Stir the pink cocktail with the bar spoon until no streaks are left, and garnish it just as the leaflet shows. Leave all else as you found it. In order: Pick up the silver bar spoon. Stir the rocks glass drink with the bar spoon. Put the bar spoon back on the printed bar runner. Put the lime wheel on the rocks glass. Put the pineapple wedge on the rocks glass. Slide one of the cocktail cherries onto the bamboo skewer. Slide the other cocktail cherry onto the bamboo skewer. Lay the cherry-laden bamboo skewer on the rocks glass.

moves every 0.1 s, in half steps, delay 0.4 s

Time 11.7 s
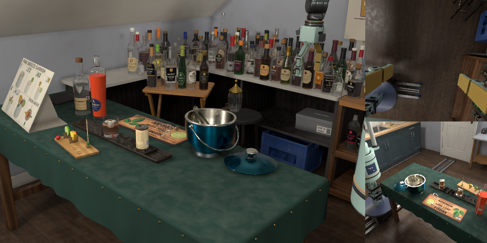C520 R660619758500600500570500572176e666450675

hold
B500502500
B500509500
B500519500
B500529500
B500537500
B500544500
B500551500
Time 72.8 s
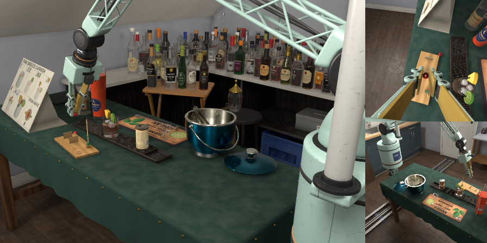C520 R392633648471591529573502568018e489481567

R502516501498506495500
hold
hold
hold
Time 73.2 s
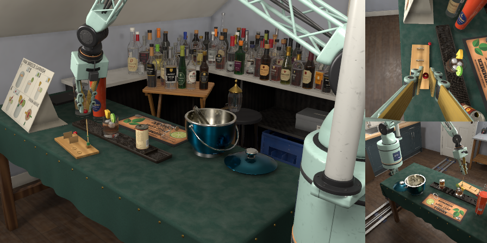C520 R403630642479592533586502550018e490472562

hold
R500516500
R500532500
R500548500
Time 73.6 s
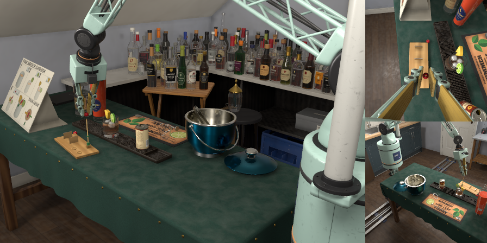C520 R403631642482593533588500548018e489474562

R500554500
R500558500
R500560500
R500556500
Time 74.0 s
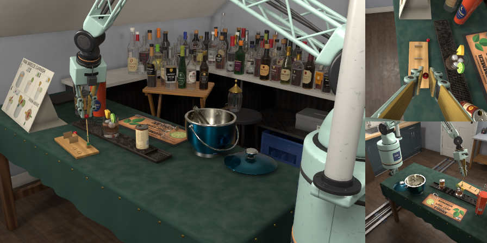C520 R403635642482593533588500548018e488476562

R500546500502500501510
R500528500
hold
hold
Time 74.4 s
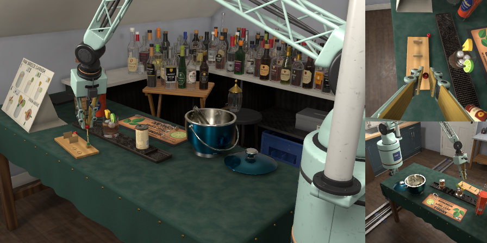C520 R403647642482593533588500548018e485484565

hold
hold
R500472500
R500442500
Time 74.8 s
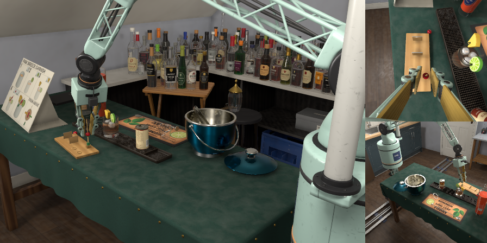C520 R403653642482592534588500548028e483488566

R499410504
R494406510
R479426539502508501500
R465460564506516502500
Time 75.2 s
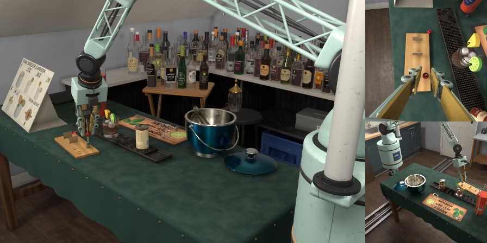C520 R403652642482592534588500548028e484487565

R453510583508518501500
R452542585510518502500
R452558585514518503500
R453562583515518506500
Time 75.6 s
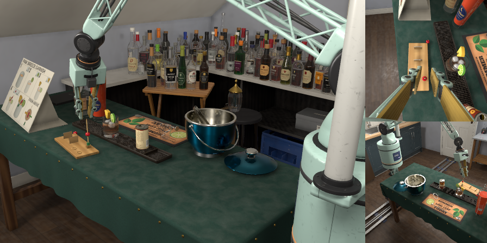C520 R402633645482592535589500546028e488477563

R454558581517518506500
R456556580517518506500
R462560571516516504500
R469560559516514504500
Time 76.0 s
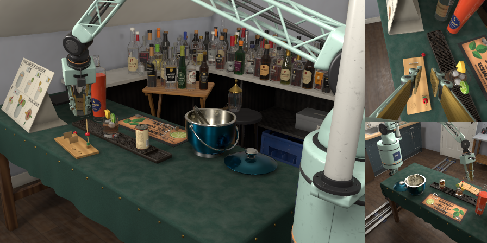C520 R393637659486591539593499536028e482497568

R474560546515512506500
R483558528515510506500
R490542515513506505500
R495522507
